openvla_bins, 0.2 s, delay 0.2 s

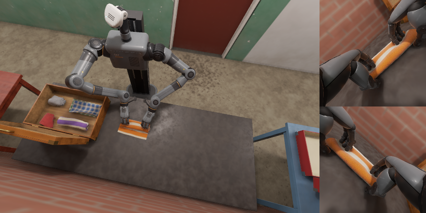R -270 115 1264, -2 64 77, 0 77 -64, 41, tips 17 19 123, 26 76 125, 6 76 124, -15 76 121. L -121 144 1255, -16 63 76, 40 -67 63, 40, tips 17 -18 124, 26 -75 125, 6 -75 124, -15 -75 121. Base. Camera 1999, 3 -39 -92

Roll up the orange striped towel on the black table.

128 130 128 128 128 128 72 128 129 128 128 125 128 128 125 128 128 126 128 128 129 127 128 128 128 69 128 127 128 129 130 128 128 130 128 128 131 128 128 128 128
